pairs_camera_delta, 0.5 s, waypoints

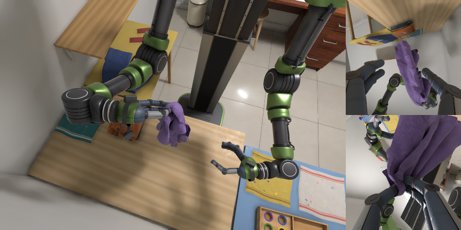R -21 -17 537, 81 -8 58, -57 -34 74, 0, tips 0 -8 146, 12 7 147, -12 7 148. L 196 162 728, -80 -38 46, -59 60 -54, 79, tips 0 48 145, 12 -48 146, -12 -47 147. Base. Camera 1081, 1 -40 -91

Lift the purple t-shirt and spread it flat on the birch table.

R: position x=+1 y=-5 z=+2 rotation rx=-0.4 ry=-1.1 rz=-3.0 grip=+1 thumb thumb_x=+0 thumb_y=+24 thumb_z=-13 index index_x=+0 index_y=-19 index_z=-9 middle middle_x=+0 middle_y=-21 middle_z=-11 | L: position x=-13 y=+0 z=-25 rotation rx=+17.7 ry=-2.7 rz=-2.7 thumb thumb_x=+0 thumb_y=+0 thumb_z=+0 index index_x=+0 index_y=+0 index_z=+0 middle middle_x=+0 middle_y=+0 middle_z=+0 | base forward=+0 left=+0 turn_left=+0.0
